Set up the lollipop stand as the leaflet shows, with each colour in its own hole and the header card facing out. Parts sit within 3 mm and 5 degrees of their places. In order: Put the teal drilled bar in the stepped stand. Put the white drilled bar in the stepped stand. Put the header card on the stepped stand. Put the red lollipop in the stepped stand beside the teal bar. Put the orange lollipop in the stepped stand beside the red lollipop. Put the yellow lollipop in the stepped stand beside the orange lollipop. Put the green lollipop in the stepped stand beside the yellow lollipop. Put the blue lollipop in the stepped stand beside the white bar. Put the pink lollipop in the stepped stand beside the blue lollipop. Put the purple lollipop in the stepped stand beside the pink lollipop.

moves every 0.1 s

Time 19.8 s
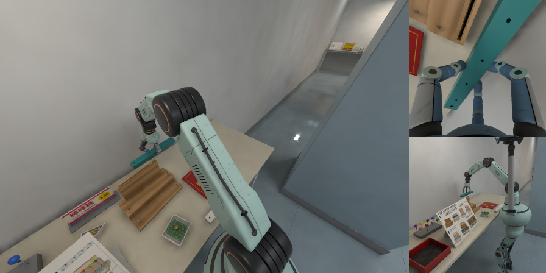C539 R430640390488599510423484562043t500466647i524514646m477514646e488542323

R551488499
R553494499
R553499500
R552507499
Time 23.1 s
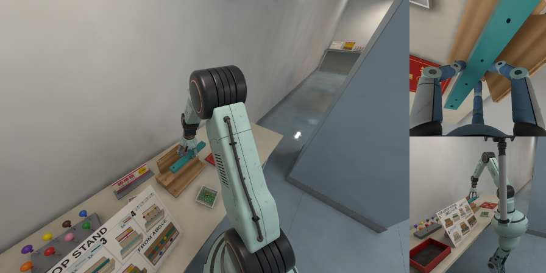C539 R477650390488599510422485561043t500466647i524514646m477514646e508531323

B500533500
B500530500
B500528500
B500526500
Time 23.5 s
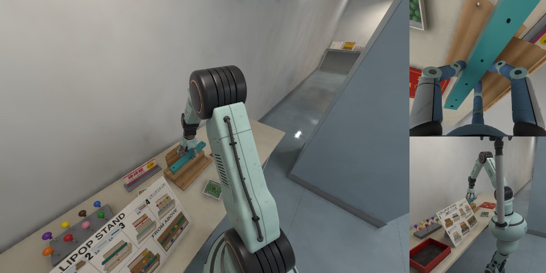C539 R477650390488599510422485561043t500466647i524514646m477514646e508531323

B500523500
B500520500
B500516500
B500513500
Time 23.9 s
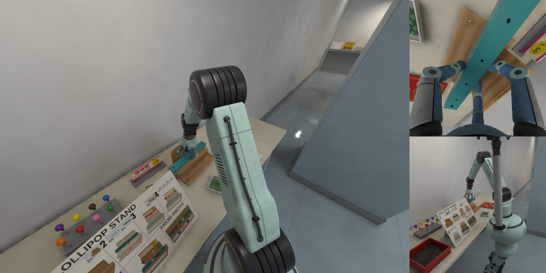C539 R477650390488599510422485561043t500466647i524514646m477514646e508531323

B500509500
B500505500
hold
hold
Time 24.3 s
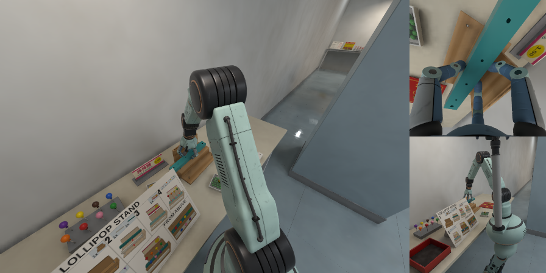C539 R477650390488599510422485561043t500466647i524514646m477514646e508531323

R505503513
R509507526
R511513534
R512517536
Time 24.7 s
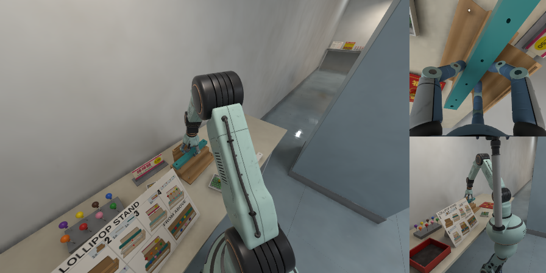C539 R480654400488599509422485561043t500466647i524514646m477514646e509536330

R508520524500500500500
R504520511
R501512503
hold
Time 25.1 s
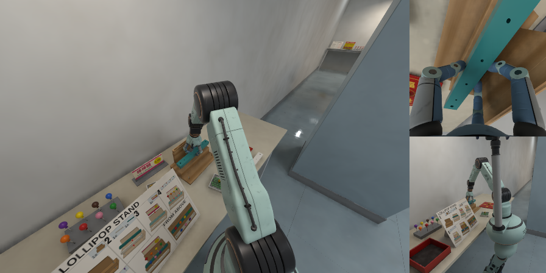C539 R482661406488599509422485561043t500466647i524514646m477514646e509543337

hold
hold
R500500500
R499502501500500499500
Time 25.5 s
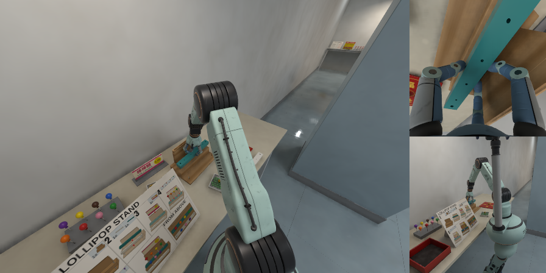C539 R482662406488599509422485561043t500466647i524514646m477514646e509543337

R498504502
R497504503
R497504503499499499500
R498504502
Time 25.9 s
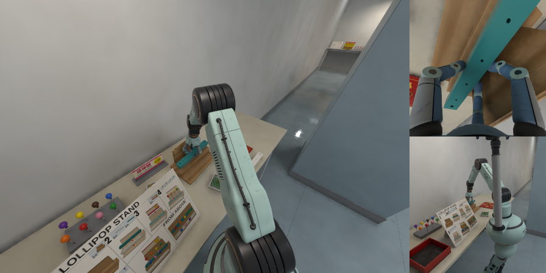C539 R481664407490599508421487560043t500466647i524514646m477514646e508545338

R498504502
R498504503
R498504502
R499504500
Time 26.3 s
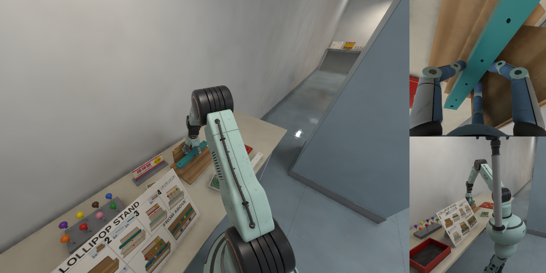C539 R480666408490599508421487560043t500466647i524514646m477514646e507547340

R500504500
R500505500
R500505500
R500504499
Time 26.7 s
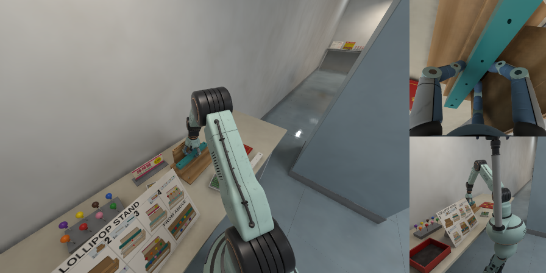C539 R480668408490599508421487560043t500466647i524514645m476514646e507549340

R500504499
R500505500
R500505500
R500504500
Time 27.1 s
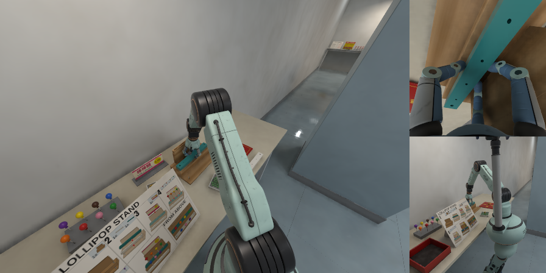C539 R480670408490599508421487560043t500466647i524514645m476514646e506550341

R500503499
R500503500
R500502500
hold
